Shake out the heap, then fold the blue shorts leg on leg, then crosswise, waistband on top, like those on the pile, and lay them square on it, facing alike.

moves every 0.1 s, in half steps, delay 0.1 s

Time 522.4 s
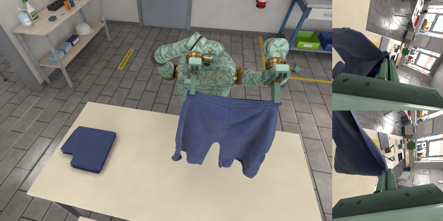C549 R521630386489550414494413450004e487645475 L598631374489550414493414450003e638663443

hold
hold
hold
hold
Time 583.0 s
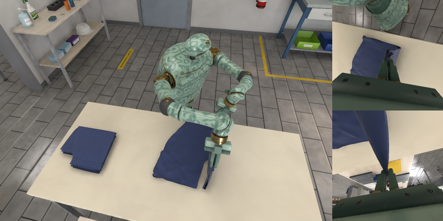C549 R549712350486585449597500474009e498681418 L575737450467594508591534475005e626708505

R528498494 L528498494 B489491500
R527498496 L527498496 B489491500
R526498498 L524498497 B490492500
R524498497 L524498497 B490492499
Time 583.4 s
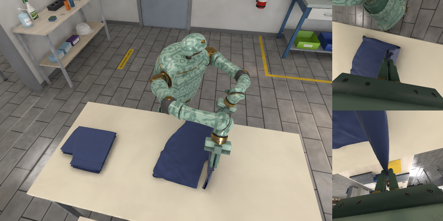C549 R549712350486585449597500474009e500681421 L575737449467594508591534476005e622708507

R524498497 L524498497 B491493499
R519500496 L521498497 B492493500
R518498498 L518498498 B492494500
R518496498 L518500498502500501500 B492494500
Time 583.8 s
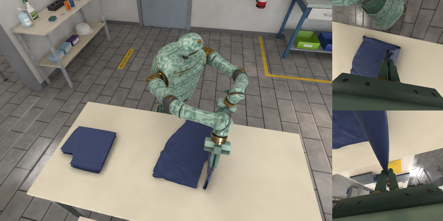C549 R548712350486585449597500474009e502682424 L575737449467594508591534475005e618707509

R516496498 L516498498 B493495500
R514498497 L513498499 B494495500
R514500497 L513500499 B495496500
R510498499 L510500499 B496496500
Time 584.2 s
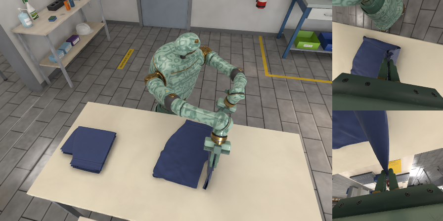C549 R548712350486585449597500474009e505682427 L574737449467594509591534475005e614707510

R507496500 L507498500 B497497500
R507498500 L507498500 B497498500
R506498499 B497498500
L503498502
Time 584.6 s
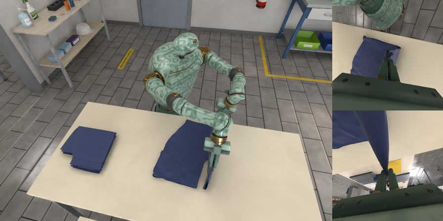C549 R548712350486585449597500474009e508683429 L574737449467594509591535476005e613707510

hold
hold
hold
hold
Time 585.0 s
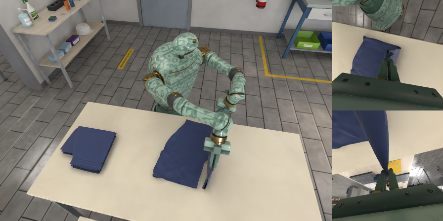C549 R548712350486585449597500474009e508683430 L574737449467594509591534476005e612707511

hold
hold
hold
hold
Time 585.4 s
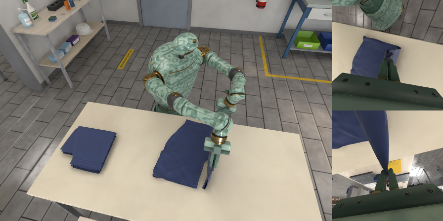C549 R548712350486585449597500474009e509683430 L574737449467594509591534476005e612707511

R499498502
hold
hold
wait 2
R493502503 L496500502
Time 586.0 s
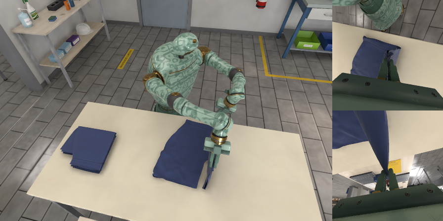C549 R548712350486585449597500474009e508683430 L574737449467594509591534476005e612707511

R487508506 L492504504499500497500
R476518508501500498500 L487508506497500493500
R469524511503500499500e434496476 L482510505497500491500
R462530513503500499500 L479512506498500489500
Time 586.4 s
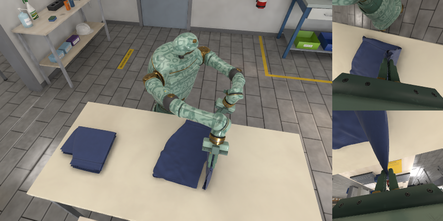C549 R546714350486585448597500474009e501683426 L573739450469595508591532475005e612707511

R460534514506500499500 L478514507498500489500
R455536513 L476516508498500489500
R457536515 L476518508498500489500
R457536515503500499500 L477518509496500488500
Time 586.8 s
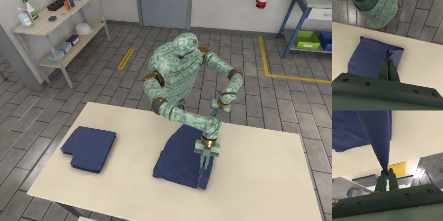C549 R537721353487586451597500474009e486684422 L569742451477597507594524475005e611708510

R457536515506500499500 L477516509496500488500
R457536515 L477516506496500488500
R457536515503500499500 L477516506496500488500
R458538513503500499500 L477518509498500489500
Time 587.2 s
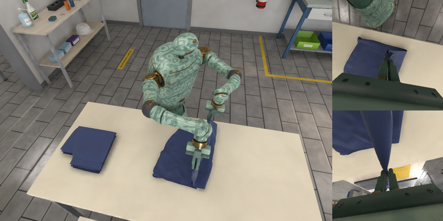C549 R528730356487587452597500474009e474687419 L564746452485599504596515475005e610709509

R458536513504500498500 L477518509498500489500
R458536513503500495500 L477518506496500488500
R458536513502500494500 L477518506496500488500
R458536513502500494500 L477518506497500491500
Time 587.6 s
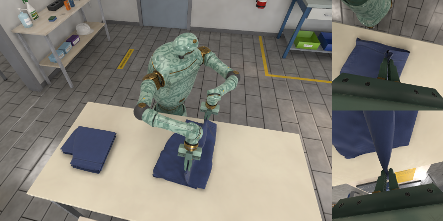C549 R519738358489588454597499474009e463691419 L559750454494600502596507474004e607709507

R460536514500500493500 L477518509497500491500
R460536514501500491500 L477518509496500488500
R460536514501500491500 L476518508496500488500e479508488
R461534512501498491500 L477520506498500489500
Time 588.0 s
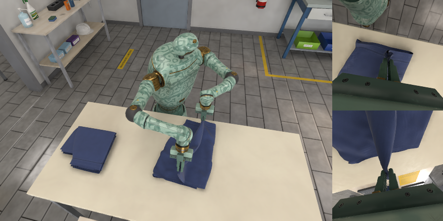C549 R511746361494589455596494474009e451696421 L554754455502600499597498474004e604710505

R460536514500498493500 L478520507498500489500
R458536513500500493500 L478520507498500489500
R459536511501500491500 L476520508495500489500
R465532510501500491500 L478518507497500491500
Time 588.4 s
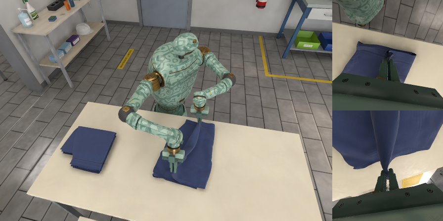C549 R502754363499589455596488475009e440701424 L549759456510600498596490474004e599711503

R469528511500500493500 L481516507498500492500
R477522509499500494500 L487512506497500493500
R484514506 L491508503498500496500
R491506503
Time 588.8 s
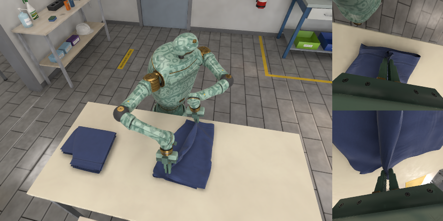C549 R495760365504589455595483475009e432704428 L545763457516599496595484475004e596711501

L499500502
hold
hold
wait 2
R496500502499500497500 L496500502499500497500
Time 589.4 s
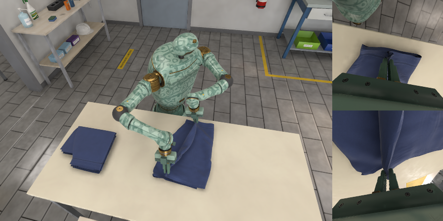C549 R494761365504589455595483475009e431705428 L545763457516599496595483475004e595711501

R491504503 L493504503499500494500
R482508505499500494500 L488506504499500494500
R479512506498500492500 L484508506497500493500
R478512507498500492500 L481510507497500493500
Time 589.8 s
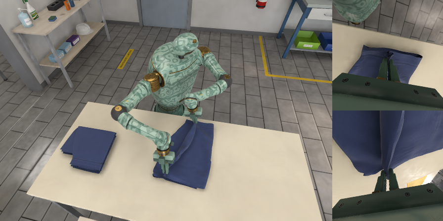C549 R492763366507589454595480475009e429705430 L543765458519598495595480475004e593711500

R477512506498498492500 L481510507498500492500
R477512506498500492500 L482510505498500492500
R476512508497500493500 L482510505497500491500
R477512509497500493500 L482510505497500493500
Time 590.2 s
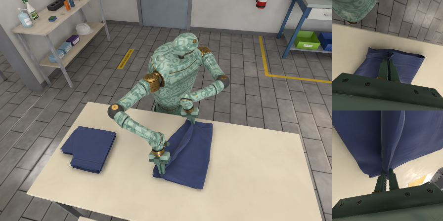C549 R487766367512588453593474475009e423707434 L539767459525597494593474475004e588710498

R478512507498500492500 L484510506497500493500
R482510505 L487508506499500494500
R486508503499500497500 L491504503499500494500
L494502501
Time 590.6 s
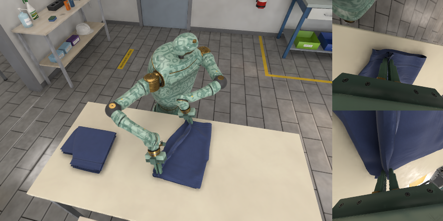C549 R483768368516586452592470475009e419707438 L536769460530595492592469476004e584710497

hold
hold
hold
R500498500499498494500
R499496502499498487500
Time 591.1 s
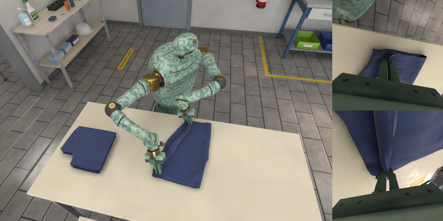C549 R482769368516586452592469475009e418707438 L535770460530595492592469476004e583710497

R499496502499498480500
R499496502498496474500
R499498502499496473500
R499496502499496473500
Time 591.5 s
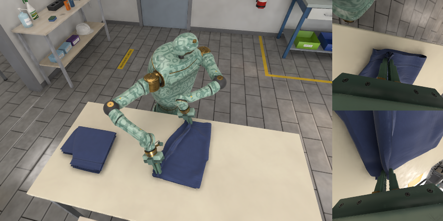C549 R482768368528583452588457477009e414708442 L535770460530595492592469476004e583710497

R497494501499496473500
R497494501497496472500
R499496502497496472500
R499494502499496473500
